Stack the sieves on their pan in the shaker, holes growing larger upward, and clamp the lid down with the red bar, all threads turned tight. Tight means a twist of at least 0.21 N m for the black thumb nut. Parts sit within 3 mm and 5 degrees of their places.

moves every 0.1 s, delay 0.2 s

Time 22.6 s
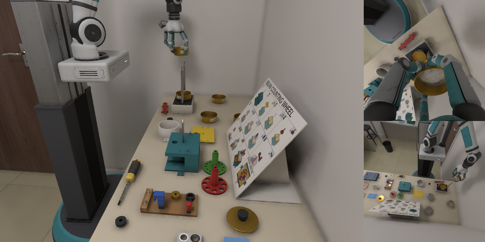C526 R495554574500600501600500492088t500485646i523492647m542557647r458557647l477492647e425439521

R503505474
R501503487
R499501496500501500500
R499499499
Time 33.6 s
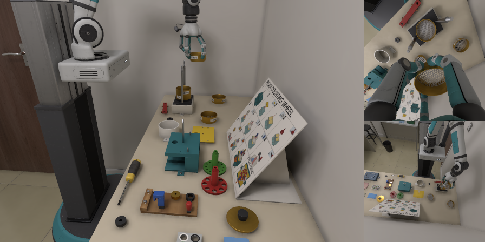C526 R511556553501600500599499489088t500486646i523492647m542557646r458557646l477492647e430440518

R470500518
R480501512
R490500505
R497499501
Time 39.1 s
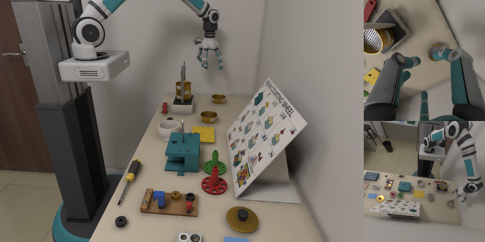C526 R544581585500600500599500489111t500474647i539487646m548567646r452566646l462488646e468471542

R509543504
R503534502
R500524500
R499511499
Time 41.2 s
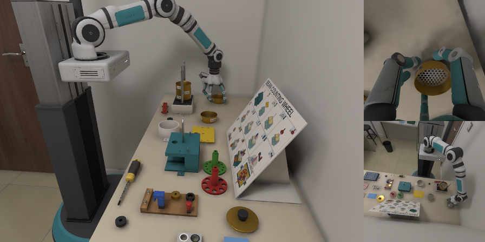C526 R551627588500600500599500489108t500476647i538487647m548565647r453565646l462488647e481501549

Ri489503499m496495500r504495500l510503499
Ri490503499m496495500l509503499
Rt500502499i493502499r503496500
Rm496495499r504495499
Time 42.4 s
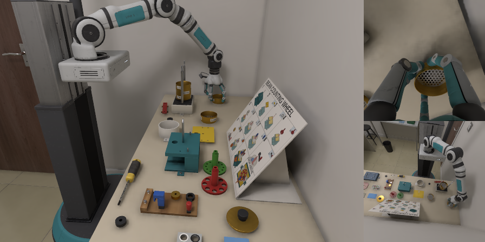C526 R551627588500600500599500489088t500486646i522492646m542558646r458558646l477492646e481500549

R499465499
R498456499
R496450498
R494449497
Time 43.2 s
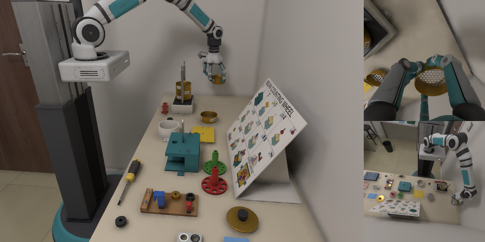C526 R547591586501600500599499489088t500487646i522492646m542558646r458558646l477492646e470475543

R477455489
R474458487
R470462485
R465467483
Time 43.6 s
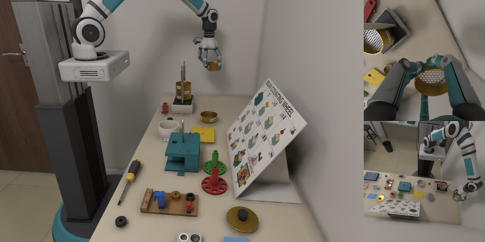C526 R536570581501600501599499489088t500487646i522492646m542558646r458558646l477492646e459460537

R461472482
R459477481
R457483479
R456488478
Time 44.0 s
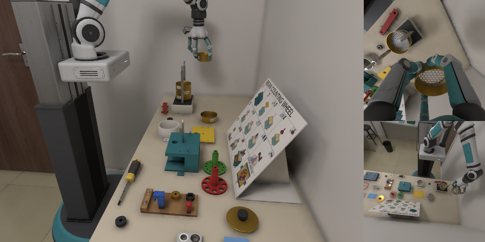C526 R519559573501600501599499489088t500487646i522492646m542558646r458558646l477492646e443447529

R456493479
R459497481
R468500485
R478501489
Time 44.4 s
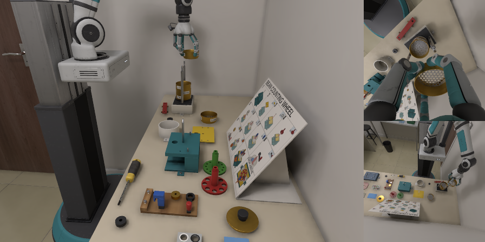C526 R503556565501600501599499489088t500487646i522492646m542558646r458558646l477492646e428440520

R489500494
hold
hold
hold
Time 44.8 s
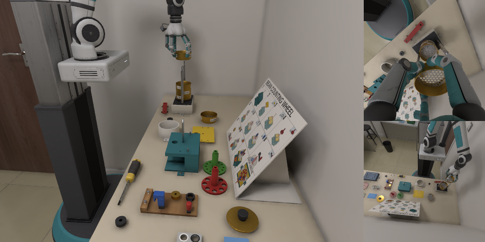C526 R497557562500600500599500489088t500487646i522492646m542558646r458558646l477492646e423439518

R499499499
R498507499
R498522499
R499536499
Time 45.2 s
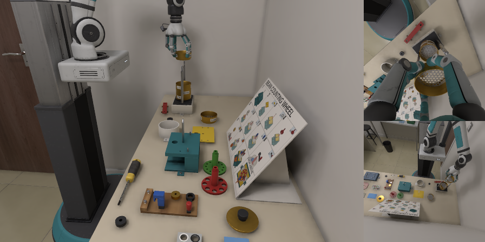C526 R497558562500600500599500489088t500487646i522492646m542558646r458558646l477492646e424439518

R499546499
R499548499
R499545499
R499535499
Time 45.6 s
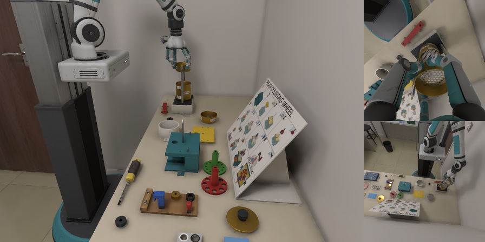C526 R497578562500600500599500489088t500487646i522492646m542558646r458558646l477492646e435443525

R499522499
R499513499
R498510499
R499506499
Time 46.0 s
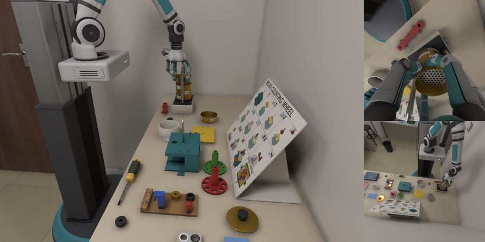C526 R497590562500600500599500489088t500487646i522492646m542558646r458558646l477492646e442447529

hold
hold
R499499499
hold
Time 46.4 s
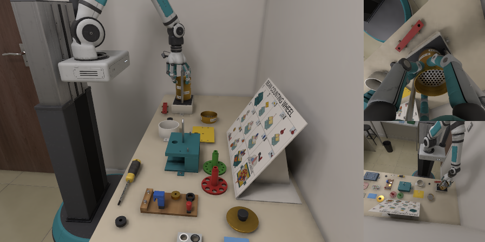C526 R497592562500600500599500489088t500487646i522492646m542558646r458558646l477492646e443448530

hold
Rt500490500i508497499m504506500r496506500l492497499
Rt500490498i507498499m505507500r495507500l493498499
Rt500490498i507498499m505507500r495507500l493498499
Rt500492500i509498500m504506500r495506500l490497500
Rt500496502i512497501l489497501
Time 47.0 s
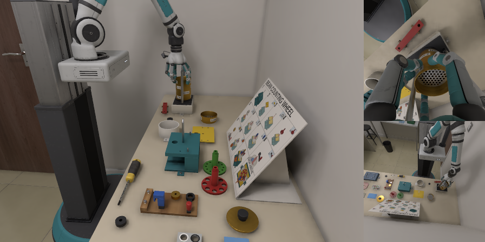C526 R497592562500600500599500489104t500478644i527490645m546564646r454564646l471490645e443448530

Rm501501500r499501500l492498501
Ri506499501
hold
Rl499500501
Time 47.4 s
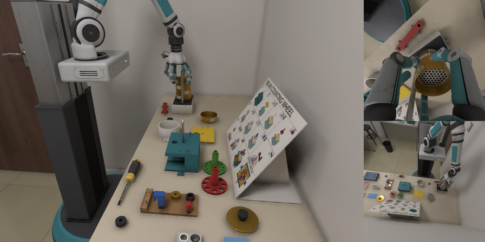C526 R497592562500600500599500489111t500473646i538487646m548566646r452566646l462488646e443448530

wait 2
R499488499
R499475499m500500501
R498461499
R499453499
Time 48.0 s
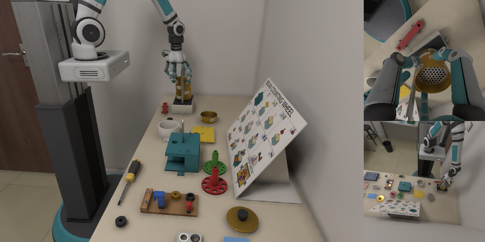C526 R497584562500600500599500489111t500473646i539487646m549567646r452566646l461488647e440446528

R501451497500499501500
R503455493500498501500
R511462484500497500500
R519470474499496500500
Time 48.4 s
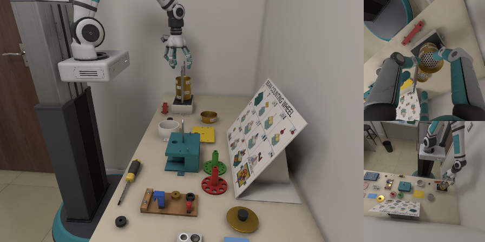C526 R497566561500600501600500491111t500473646i539487646m549566647r452566646l461488647e428440520

R526482464499495500500
R530493459500494500500
R531505457500494500500
R530514459499493500500
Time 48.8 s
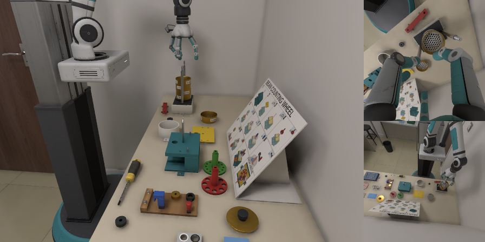C526 R508557547500600501600500498111t500473646i539487646m548566647r452566646l461488647e428439516

R527523462499493500500
R525531465500493499500
R521537470500493499500
R517542474499494499500
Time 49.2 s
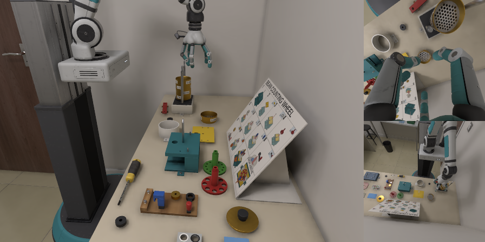C526 R521567530499600501600500509111t500473646i539487646m548566647r452566646l461488647e441444514

R513547480499494499500
R510549485500494499500
R507549490500494499500
R503547493500495499500
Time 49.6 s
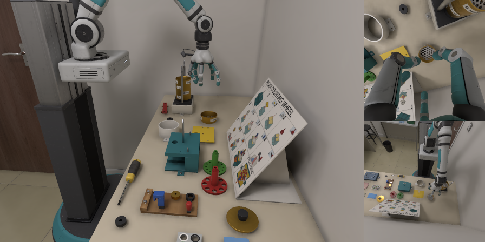C526 R529590520500600500598500520111t500473646i539487646m548566647r452566646l461488647e457452513

R501538496500497499500
R500525498500498500500
R499512499
hold
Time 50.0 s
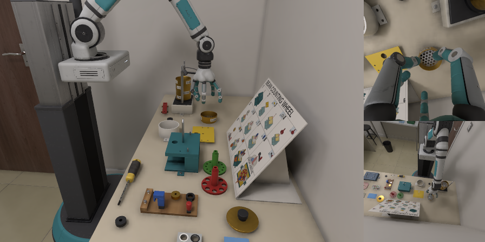C526 R530605519499600500597500524111t500473646i539487646m548566647r452566646l461488647e468461513

hold
hold
R499515499
R498532499
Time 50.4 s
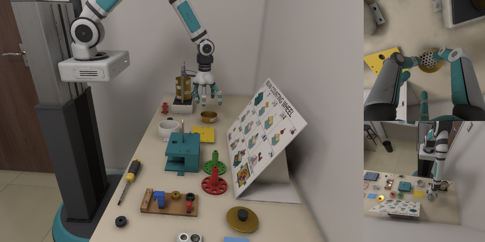C526 R530606519500600500597500525111t500473646i539487646m548566647r452566646l461488647e468462513

R499539500
R499538500500500499500
R498530499
R499519499
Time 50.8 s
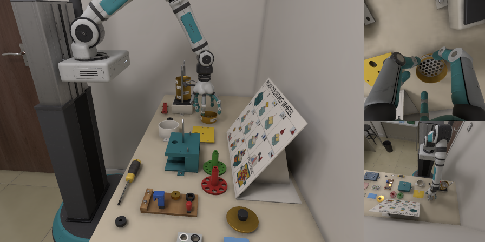C526 R529622519499600500597501524111t500473646i539487646m548566647r452566646l461488647e477472514

R499508499
hold
hold
hold
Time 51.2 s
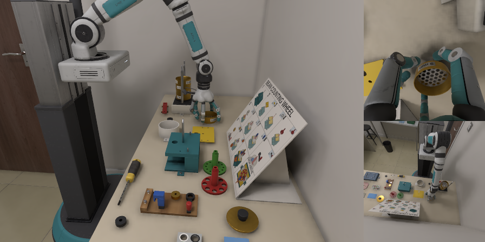C526 R529627519500600500597500525111t500473646i539487646m548566647r452566646l461488647e480476514

Rt500508501i491503501m496495500r505493501l510503500
Rt500512500i493502502l508502501
Rt500511500i492503502m496495500r505493501l509503501
Ri490503500m496495500r504495500l510503500
Ri491503499m496495500l509503499
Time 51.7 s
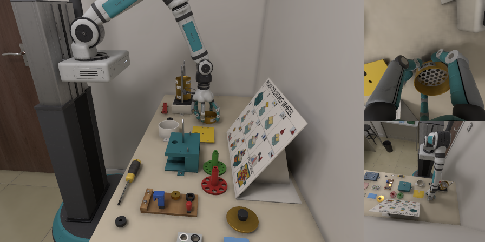C526 R529627519500600500597500525095t500484647i532489648m545562647r457560647l468490648e480476514

Rt500502500r503496500l506502499
Rt500503499m497496499r503495499
Rt500504499i495502498m496495499l504501498
Ri494503497m496494499r504494499l505502497
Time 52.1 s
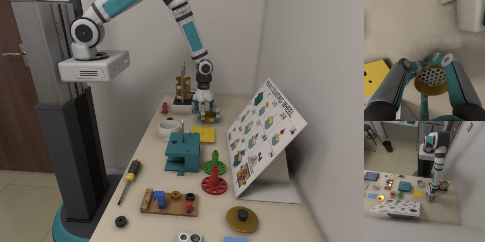C526 R529627519500600500597500525089t500485647i525491648m542558646r458558646l475492647e480476514

Rt500504498i493503496m495493500r506493500l507503497
Ri493504496m494492500r508492500l507503497
hold
R499497499
R499487499
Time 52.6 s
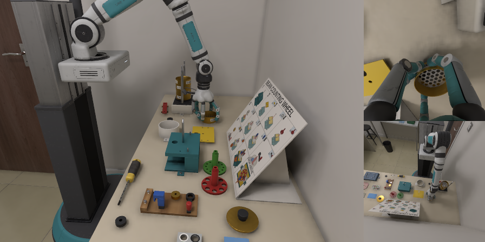C526 R529627519500600500597500525088t500486647i522492646m542557645r458558645l477492646e480476514

R499475499
R500462500500501500500
R499451500500502500500
R497446501500503500500
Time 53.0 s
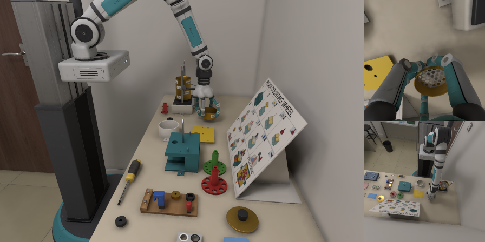C526 R529615519500600500597500523088t500486647i522492646m542557645r458558645l477492646e474469514

R496445503500504500500
R495445505500505500500
R493446508500506500500
R490447511500507500500
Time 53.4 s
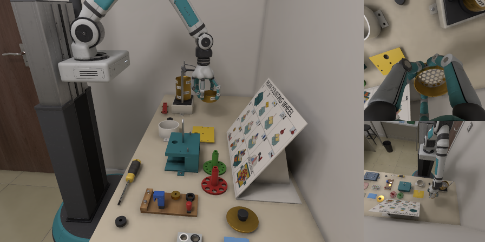C526 R528593521500600500598500518088t500486647i522492646m542557645r458558645l478492646e460455513

R488449515500507500500
R484453520500506501500
R480456525501506501500
R477462530501507500500
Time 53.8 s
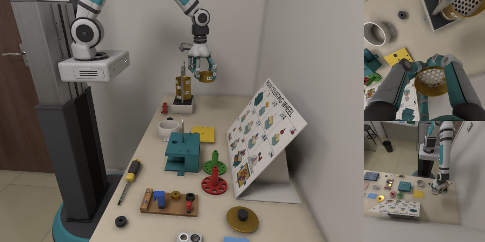C526 R523571528500600499600500508088t500486647i522492646m542557645r458558645l478492646e444445514

R473469534500507500500
R470477538500506500500
R469485540501506500500
R469493540501506501500
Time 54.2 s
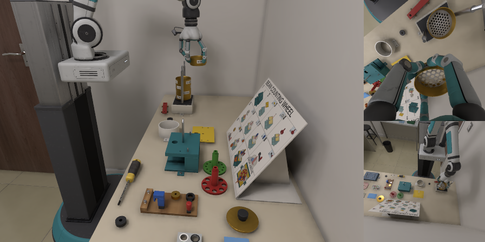C526 R511557543501600499600499498088t500486647i522492646m542557645r458558645l478492646e429440515

R470499538500505501500
R476502530500503500500
R483503521
R491502509501501500500
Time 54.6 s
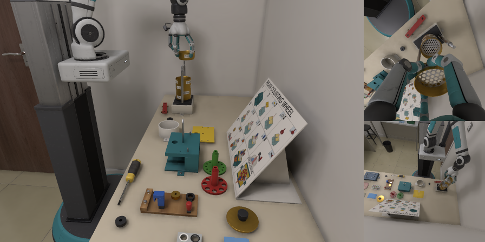C526 R499556560500600499600500490088t500486647i522492646m542557645r458558645l478492646e424439517

hold
R500499499
hold
hold
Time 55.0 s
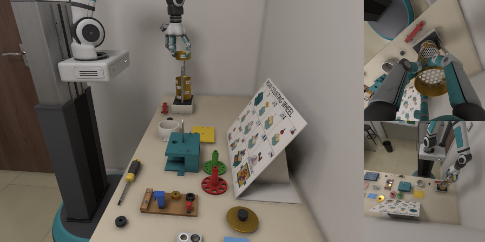C526 R497557562500600500599500489088t500486647i522492646m542557645r458558645l478492646e423439518

hold
R499512499
R499526499
R499536499
R499540499
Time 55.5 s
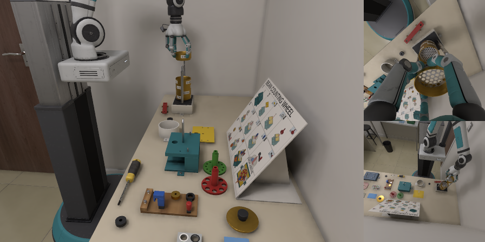C526 R497561562500600500599500489088t500486647i522492646m542557645r458558645l478492646e427440520

R499537499
R499530499
R499520499
R499512499
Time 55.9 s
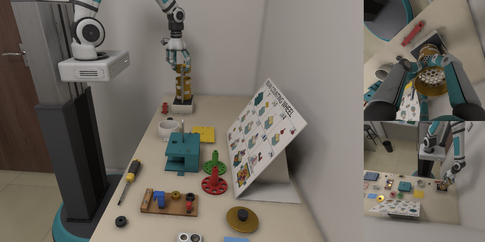C526 R497578563500600500599500489088t500486647i522492646m542557645r458558645l478492646e436443526

R499508498
R499506498
R499503499
hold
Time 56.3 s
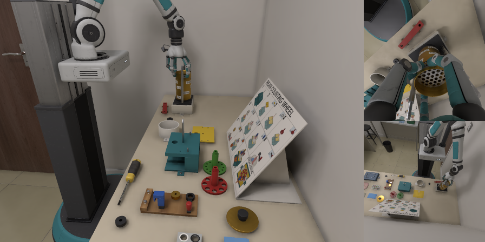C526 R497584562500600500599500489088t500486647i522492646m542557645r458558645l478492646e439445527

hold
Rt500489498i507498499m504506500r496506500l493498499
Rm505507500r495507500
Rt500489498i507498499m505507500r495507500l493498499
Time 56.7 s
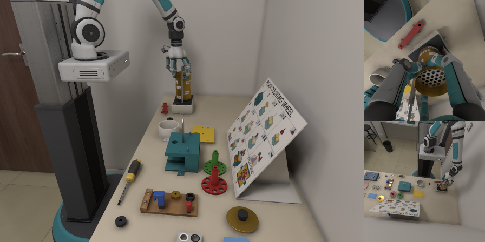C526 R497585562500600500599500489090t500485646i522492645m543557645r457558645l477492646e439445527

Rt500491501i509497500m504506500r496506500l491497500
Rt500496502i512496501l488497501
R499500499t500499502i510497502m501502501r499502501l491498502
Ri506499502r500500501
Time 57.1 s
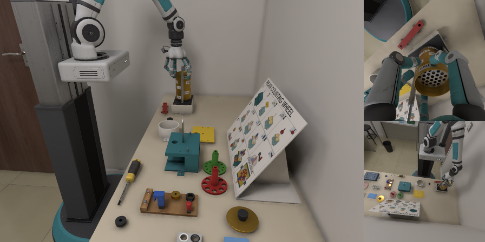C526 R497585562500600500599500489112t500472645i533489645m548566646r452567646l467488645e439445527

R499499499
hold
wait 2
R499487499t500493500i497501500m497497500r502497500l504501500
R499474499i495501500m495494500r504494500l505502500
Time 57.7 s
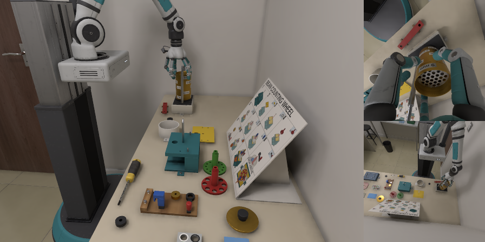C526 R497585562500600500599500489112t500473646i539487647m549566647r452567646l461487647e439445527

R499463499t500494500m494492500r506492500l505502500
R499456498i495501500m494491500r507491500l504501500
R501458493i497501500m493491500r507491500
R504466485m493491500r507490500
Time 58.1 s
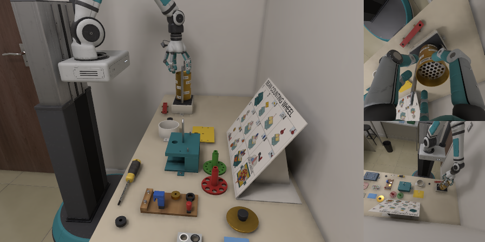C526 R497572562501600500599499489105t500467646i535488647m543560647r456560646l466489647e430441522

R509474472m493491500r507490500
R513480460m493491500r507490500
R515486452m493490500r507490500
R516491449m493490500r507491500
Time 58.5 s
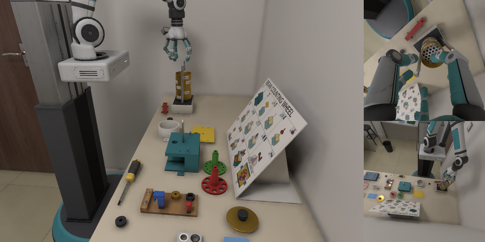C526 R500558553500600500599500489087t500466646i532489647m536549646r465549646l468489647e423438515

R517495449m493490500r507490500
R517498448m493490500r507490500
R516501448m493490500r507490500
R516502448m495494500
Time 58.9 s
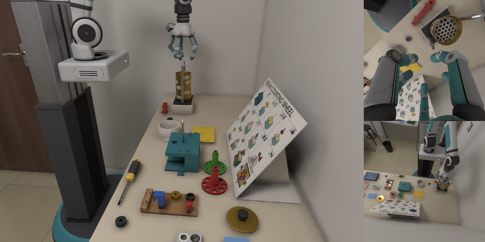C526 R508555528500600501599500489067t500466646i532489647m527536647r474536647l468489647e424438511

R517502448t500505499i493502498m497497499r502497499l506502498
R517503448t500499500i500501500m499499500r500499500l500501500
R517504448t500499500i501500500m498497500r502498500l499500500
R516505448r502497501
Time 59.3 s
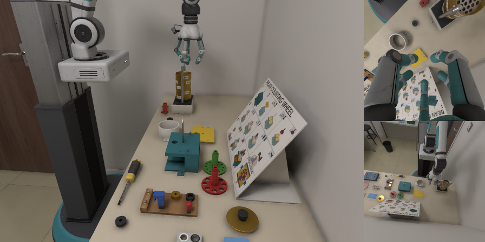C526 R516556506500600501599500489055t500469646i529490646m522530646r478530646l471490646e430439507

R516506448
R516506448
R516507449
R516507449
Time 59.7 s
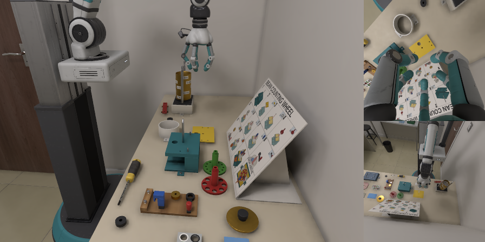C526 R523558485500600501599500489053t500466646i532490646m520528646r480528647l468490647e439443500

R516507449
R516507449
R516508450
R516508450
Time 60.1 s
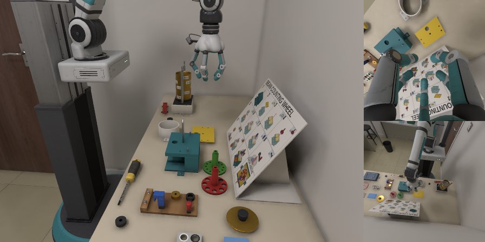C526 R531562463500600501599500489052t500466646i532490646m520528646r480527647l468490647e449449491

R516508450
R516509449
R516509450
R516509450
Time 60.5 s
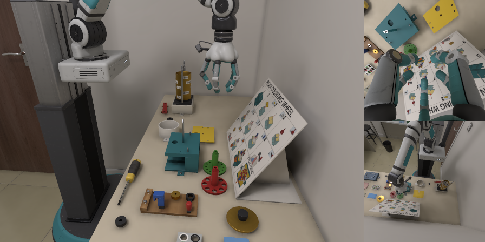C526 R539566440500600500599500490052t500466646i532490646m520528646r480527647l468490647e459459480

R516509452
R514509455
R511507464
R507504476
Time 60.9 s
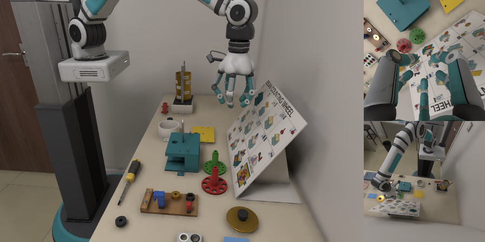C526 R546570418500600501599500489052t500466646i532490646m520528646r480527647l468490647e467474468

R503501489
hold
hold
hold
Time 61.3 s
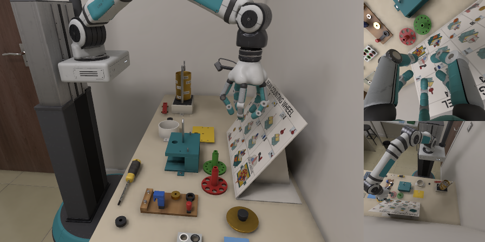C526 R550572409500600500599500489052t500466646i532490646m520528646r480527647l468490647e469479464

hold
hold
R499499502
hold
hold
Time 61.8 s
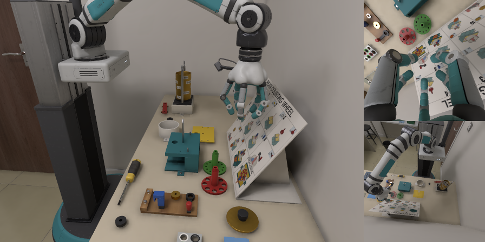C526 R549572409500600500599500489052t500466646i532490646m520528646r480527647l468490647e469479464

hold
B500497500
B499487500
B499473500
B498460500
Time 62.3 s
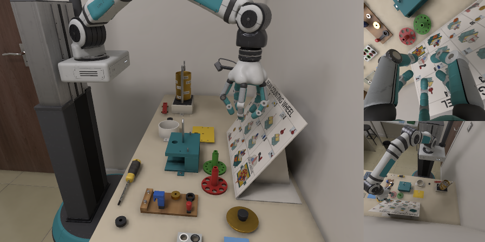C526 R549572409500600500599500489052t500466646i532490646m520528646r480527647l468490647e468479462

B498451500
B498445501
B498443501
B498445500
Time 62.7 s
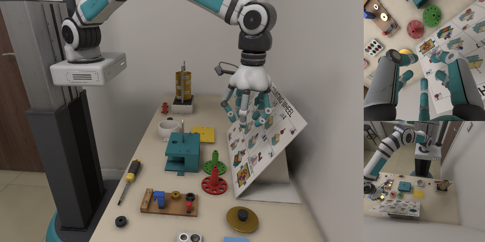C526 R547572386500600500599500489052t500466646i532490646m520528646r480527647l468490647e466479441

B498451500
B498459500
B498470500
B499484500
